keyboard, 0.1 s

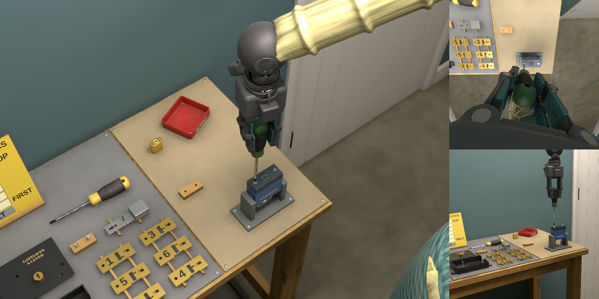R 62 961 747, 0 100 0, 94 -1 33, 31. Camera 1262, 0 80 59, 100 0 0

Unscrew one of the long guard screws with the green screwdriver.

> r1 e11 x14
